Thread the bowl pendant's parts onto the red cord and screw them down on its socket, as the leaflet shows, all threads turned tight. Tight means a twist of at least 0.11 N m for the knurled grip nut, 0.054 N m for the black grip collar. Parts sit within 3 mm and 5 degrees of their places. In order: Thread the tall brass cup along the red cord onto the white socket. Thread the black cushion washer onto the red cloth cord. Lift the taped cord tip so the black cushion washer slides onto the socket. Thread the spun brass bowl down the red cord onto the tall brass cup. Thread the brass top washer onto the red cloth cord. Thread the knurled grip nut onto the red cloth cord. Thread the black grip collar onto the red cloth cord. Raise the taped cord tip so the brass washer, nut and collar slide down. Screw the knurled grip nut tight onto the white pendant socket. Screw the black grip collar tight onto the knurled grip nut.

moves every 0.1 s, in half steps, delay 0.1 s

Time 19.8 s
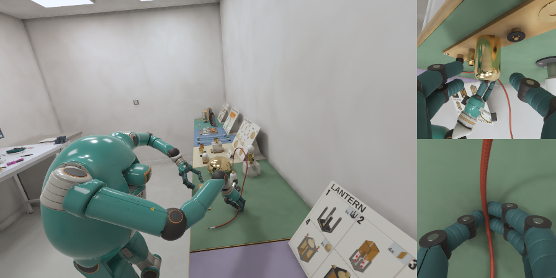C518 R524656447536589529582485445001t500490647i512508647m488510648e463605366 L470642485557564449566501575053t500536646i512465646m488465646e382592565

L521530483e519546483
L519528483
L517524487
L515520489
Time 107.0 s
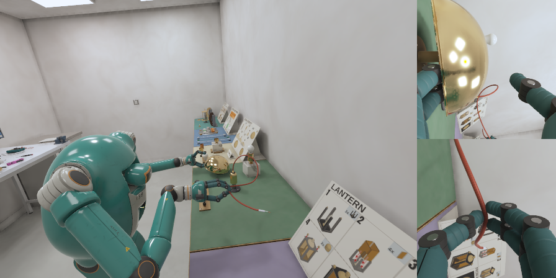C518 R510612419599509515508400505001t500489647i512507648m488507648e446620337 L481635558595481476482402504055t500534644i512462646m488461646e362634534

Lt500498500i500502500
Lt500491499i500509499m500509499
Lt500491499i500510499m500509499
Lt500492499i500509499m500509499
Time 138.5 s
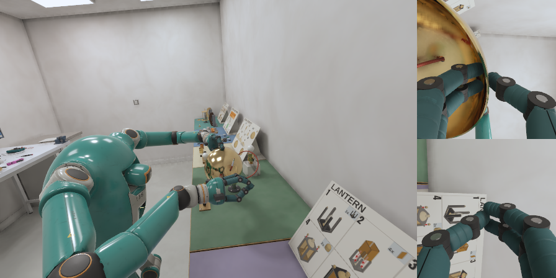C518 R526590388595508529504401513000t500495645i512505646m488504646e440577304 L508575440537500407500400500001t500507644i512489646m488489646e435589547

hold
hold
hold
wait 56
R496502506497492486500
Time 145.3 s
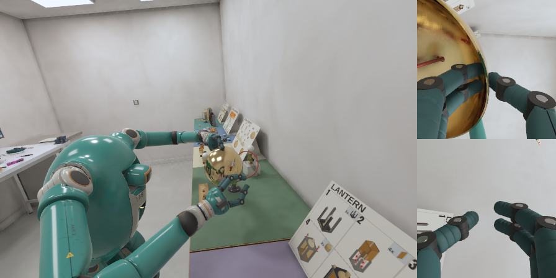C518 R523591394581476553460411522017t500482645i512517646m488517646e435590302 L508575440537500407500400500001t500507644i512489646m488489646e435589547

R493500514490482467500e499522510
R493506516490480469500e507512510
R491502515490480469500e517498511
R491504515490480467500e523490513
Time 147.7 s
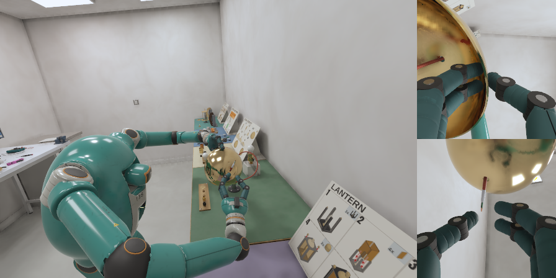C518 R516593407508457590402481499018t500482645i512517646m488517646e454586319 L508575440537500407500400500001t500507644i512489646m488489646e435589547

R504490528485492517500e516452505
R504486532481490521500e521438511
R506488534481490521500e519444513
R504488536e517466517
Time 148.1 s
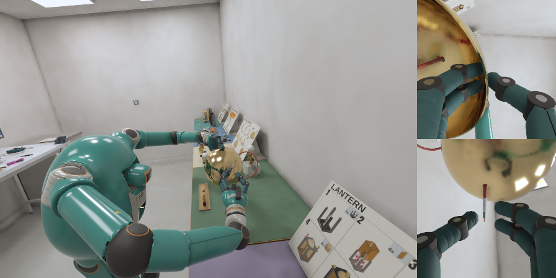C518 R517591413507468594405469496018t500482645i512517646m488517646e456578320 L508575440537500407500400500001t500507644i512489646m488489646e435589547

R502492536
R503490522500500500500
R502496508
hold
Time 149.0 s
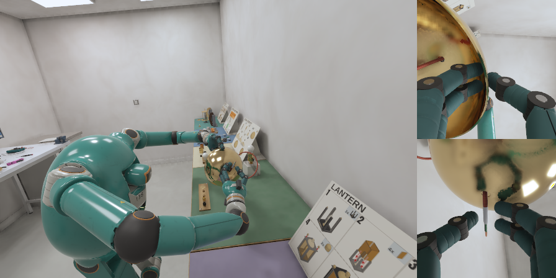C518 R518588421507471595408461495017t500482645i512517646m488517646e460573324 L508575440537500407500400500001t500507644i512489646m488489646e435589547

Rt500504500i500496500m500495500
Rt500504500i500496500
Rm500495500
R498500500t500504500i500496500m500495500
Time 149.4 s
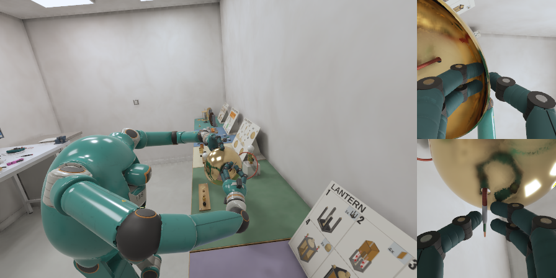C518 R518588422507471595408460495007t500487645i512512646m488511646e460573325 L508575440537500407500400500002t500507644i512489646m488489646e435589547

Rt500504500i500496500m500495500
Rt500499500m500495500
Rt500501500i500500501m500499500
Rt500505498i500497499m500496498
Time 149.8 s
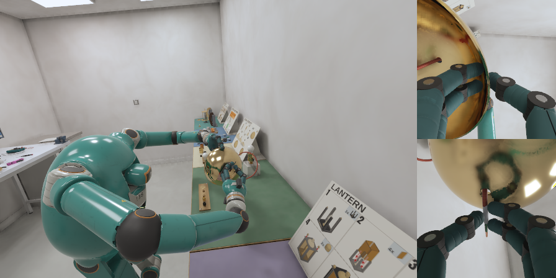C518 R518588422507471595408461495003t500489646i512509647m488508647e460573325 L508575440537500407500400500002t500507644i512489646m488489646e435589547

Rt500509497i500495498m500495497
Rt500507497i500496498
Rm500495498
hold
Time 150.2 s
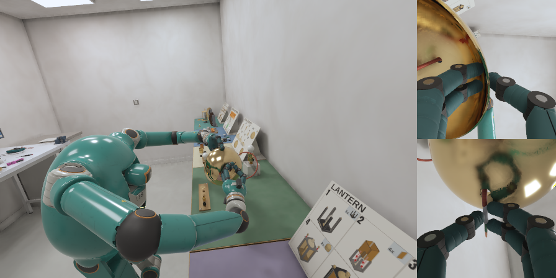C518 R518588422507471595408461495001t500489645i512509647m488507647e460573325 L508575440537500407500400500001t500507644i512489646m488489646e435589547

hold
R500498498508510504500t500506498
R500498496514518509500
R498498494515522511500
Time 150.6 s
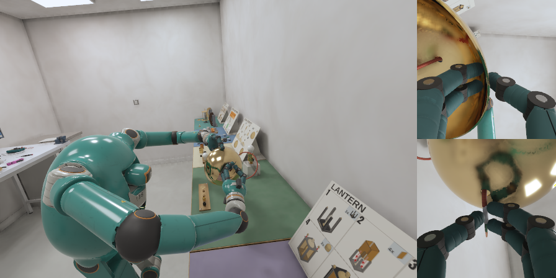C518 R518588422510469595409460497001t500490645i512509646m488507647e459574324 L508575440537500407500400500001t500507644i512489646m488489646e435589547

R500494492515522511500t500507497
R501494490515520511500
R503494490517520513500
R503494488517522513500
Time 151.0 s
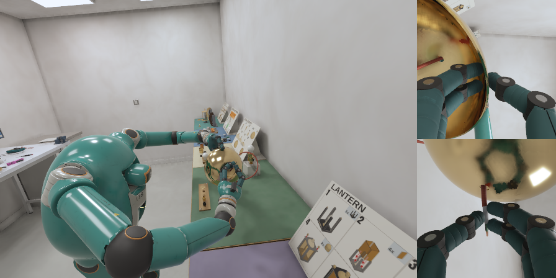C518 R518587420528460587413452506001t500490645i512509646m488508647e455580319 L508575440537500407500400500001t500507644i512489646m488489646e435589547

R503492486515520513500
R505490484515518513500
R505486482513518513500
R507482480505516512500
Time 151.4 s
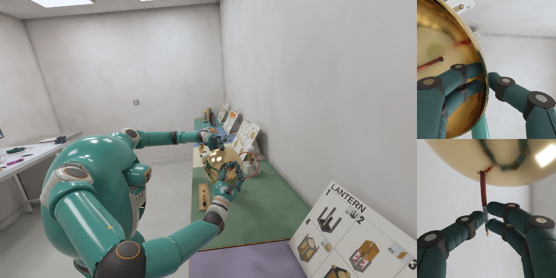C518 R520585417544454577419442512001t500490645i512509646m488508647e451586316 L508575440537500407500400500001t500507644i512489646m488489646e435589547

R509480481497514512500
R505488488
R500496496
hold
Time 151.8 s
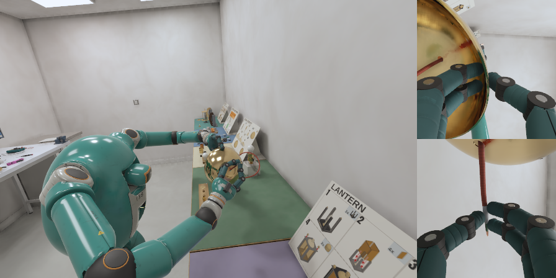C518 R521582413555457572425436519001t500490645i512509646m488508647e448586312 L508575440537500407500400500001t500507644i512489646m488489646e435589547

R500498500500500500500
R500498500
R500498498500502502500
R505498490504508508500
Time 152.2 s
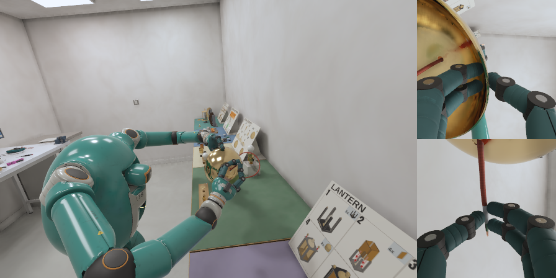C518 R521582413555457572426436519001t500490645i512508646m488508647e448585312 L508575440537500407500400500001t500507644i512489646m488489646e435589547

R507496478505516516500
R506494474509518523500
R506496472511518525500
R508500472511518525500
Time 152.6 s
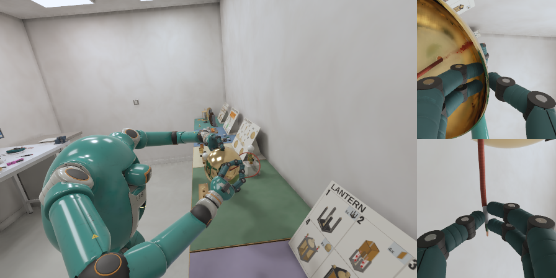C518 R523581409566461564435427523001t500490645i512508646m488508647e445586310 L508575440537500407500400500001t500507644i512489646m488489646e435589547

R508502472510516527500
R508502472510516527500
R508504470510516527500
R506508470510514529500
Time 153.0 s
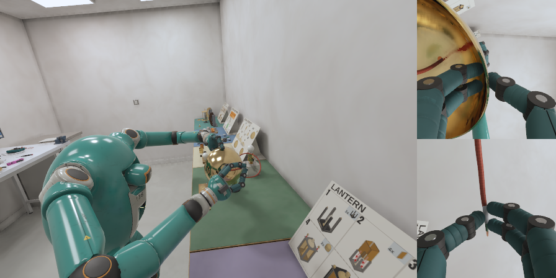C518 R525581403580471552454415523001t500490645i512508646m488508647e443583307 L508575440537500407500400500001t500507644i512489646m488489646e435589547

R506508470510514529500
R506510470510514527500e496470492
R506514470510512529500
R506516470510510529500
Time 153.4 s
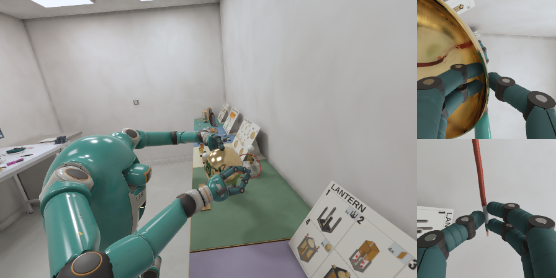C518 R526584396590485542475405520001t500490645i512508646m488508647e442578305 L508575440537500407500400500001t500507644i512489646m488489646e435589547

R504518470512510529500
R504520470512510529500
R504518474510508527500
R503512484507504516500
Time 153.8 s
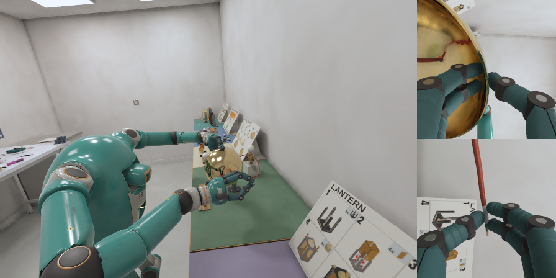C518 R527588389594502534498401512001t500490645i512508646m488508647e440573303 L508575440537500407500400500001t500507644i512489646m488489646e435589547

hold
R500500498500500502500
hold
hold
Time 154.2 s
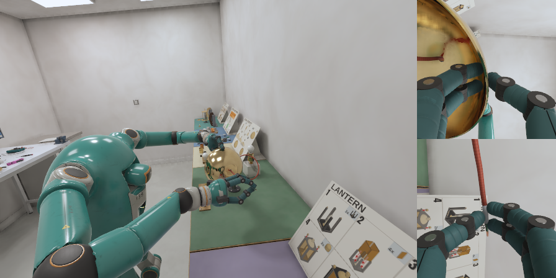C518 R528590387594508533506401509001t500490645i512508646m488508647e439571302 L508575440537500407500400500001t500507644i512489646m488489646e435589547

hold
Rt500503498i500499499m500497498
Rt500498499i500504500m500503499
Rt500494500i500507500m500507499
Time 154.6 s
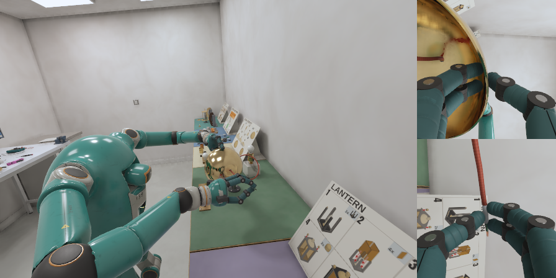C518 R528590387594509533506401509001t500490645i512508646m488508647e439571302 L508575440537500407500400500001t500507644i512489646m488489646e435589547

Rt500494501i500508501m500508500
Rt500495501i500505501
Rm500503500
Rt500499500
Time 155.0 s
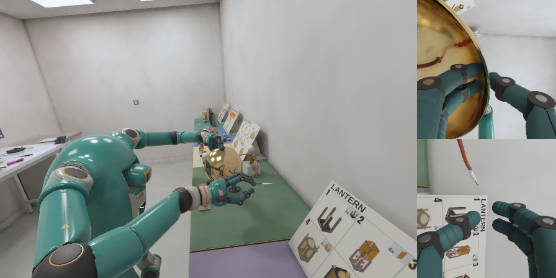C518 R528590387594509533506401509014t500484646i512515646m488515647e439571302 L508575440537500407500400500001t500507644i512489646m488488646e435589547

R496500500t500496500i500504500m500504500
R482498495
R467498488i500504500
R459500486e475484482
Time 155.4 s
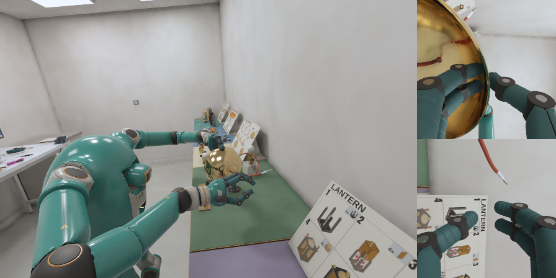C518 R526590386594509533506401509020t500481646i512518647m488518647e438571301 L508575440537500407500400500001t500507644i512489646m488488646e435589547

R457502487502498500500
R458508492510492505500
R460516496517488511500
R466518502523484513500
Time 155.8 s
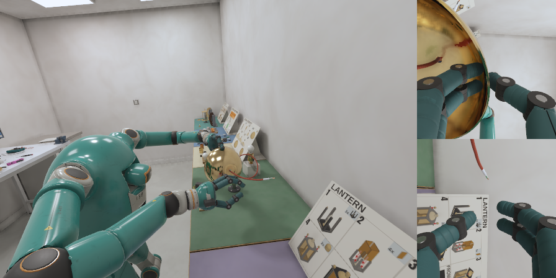C518 R517591384593509536507400506023t500479646i512520647m488520647e432568297 L508575440537500407500400500001t500507644i512489646m488488646e435589547

R467522510525482514500
R477522517523482511500
R484518525523484511500
R492514536523484513500
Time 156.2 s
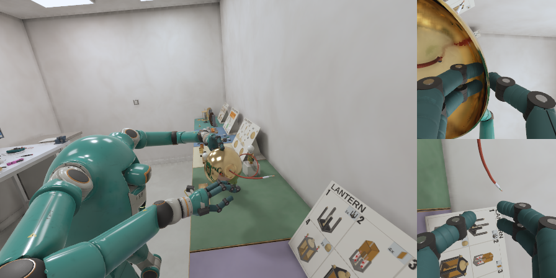C518 R510595386587510549517402490023t500479646i512520647m488520647e425569294 L508575440537500407500400500001t500507644i512489646m488488646e435589547

R499512546523482513500e519528511
R509510555523482511500e529536518
R515506557521484511500
R510500537514490507500
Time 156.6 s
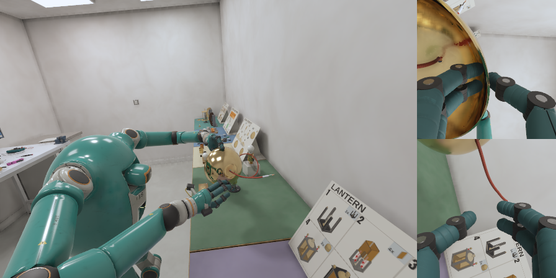C518 R510598396579508561528407476023t500479646i512520647m488520647e429576296 L508575440537500407500400500001t500507644i512489646m488488646e435589547

hold
R500500500
hold
hold
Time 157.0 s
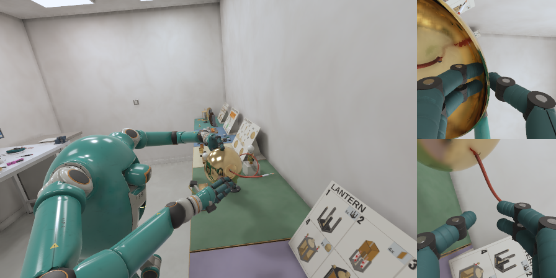C518 R511598401576507565532410472023t500479646i512520647m488520647e432579298 L508575440537500407500400500001t500507644i512489646m488488646e435589547

hold
hold
R498500500
hold
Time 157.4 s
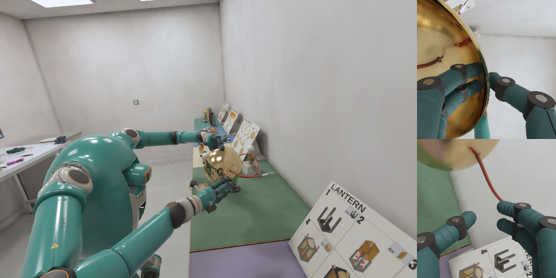C518 R511598401576507565532410472023t500479646i512520647m488520647e432579298 L508575440537500407500400500001t500507644i512489646m488488646e435589547

hold
R510498507490494491500
R519494511483490481500
R523492513479488477500
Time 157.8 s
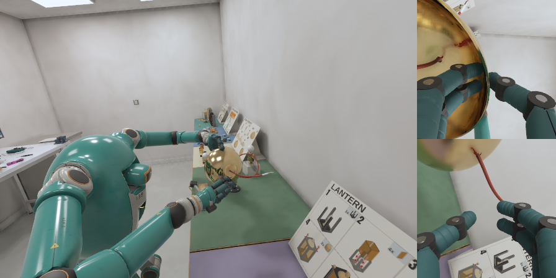C518 R512598401575507566530408475023t500479646i512520647m488520647e432579299 L508575440537500407500400500001t500507644i512489646m488488646e435589547

R521492513479486477500
R521492513479486477500
R521492513479488477500
R523492515479488477500
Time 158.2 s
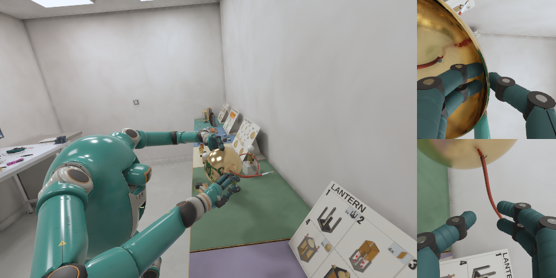C518 R516596405569505572515401492023t500479646i512520647m488520647e436580301 L508575440537500407500400500001t500507644i512489646m488488646e435589547

R525494518481488479500
R527496524487492487500
R524498527
R517500519
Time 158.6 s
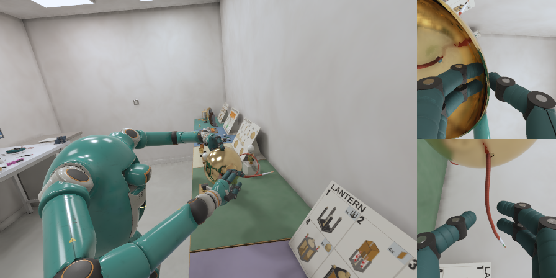C518 R522595409564505577501400506023t500479646i512520647m488520647e440581304 L508575440537500407500400500001t500507644i512489646m488488646e435589547

R506502506
hold
hold
hold
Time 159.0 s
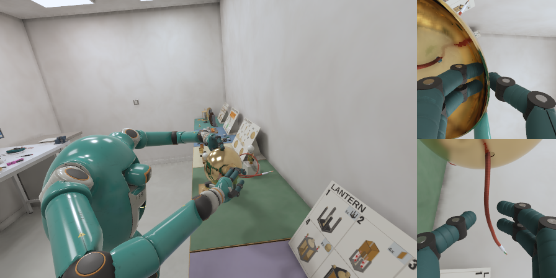C518 R524595411564506577501400507023t500479646i512520647m488520647e443580307 L508575440537500407500400500001t500507644i512489646m488488646e435589547

hold
hold
hold
hold
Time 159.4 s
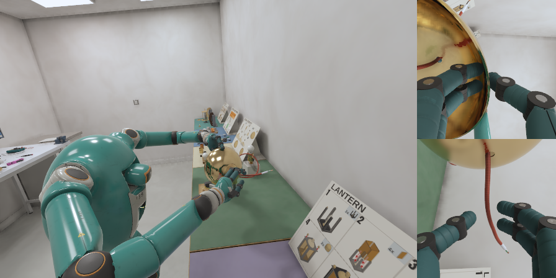C518 R524595411564506577501400507023t500479646i512520647m488520647e443580307 L508575440537500407500400500001t500507644i512489646m488488646e435589547

hold
hold
hold
hold
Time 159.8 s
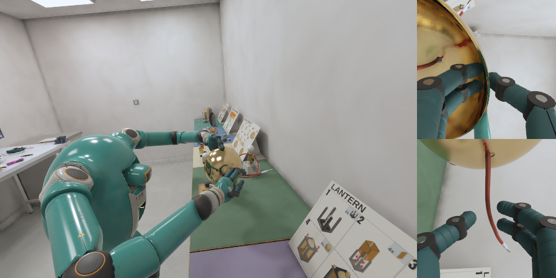C518 R524595411564506577501400507023t500479646i512520647m488520647e443580307 L508575440537500407500400500001t500507644i512489646m488488646e435589547

hold
hold
hold
R489498511
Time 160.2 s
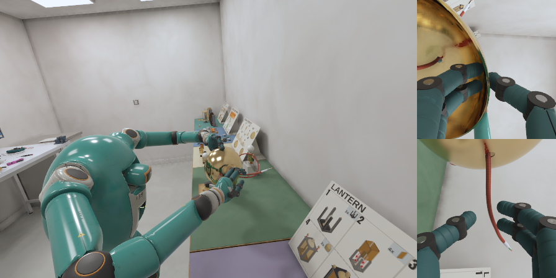C518 R524595411564506577501400507023t500479646i512520647m488520647e443580307 L508575440537500407500400500001t500507644i512489646m488488646e435589547

R479498521
R483498515
hold
hold
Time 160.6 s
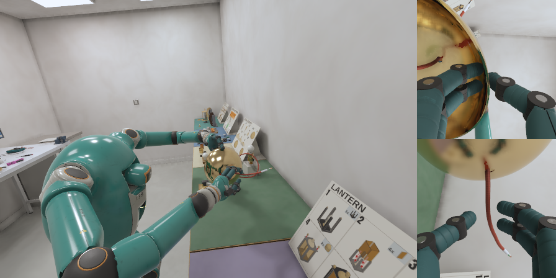C518 R521595414564506577501400507023t500479646i512520647m488520647e444578307 L508575440537500407500400500001t500507644i512489646m488488646e435589547

hold
hold
hold
R502498508500490500500
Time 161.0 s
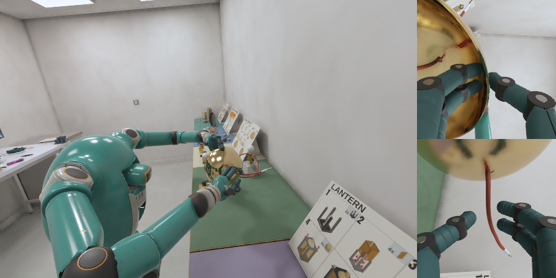C518 R521595414564506577501400507023t500479646i512520647m488520647e444578307 L508575440537500407500400500001t500507644i512489646m488488646e435589547

R505496514498480498500
R507498512498478498500
R505498512498480498500
R504500506500488500500
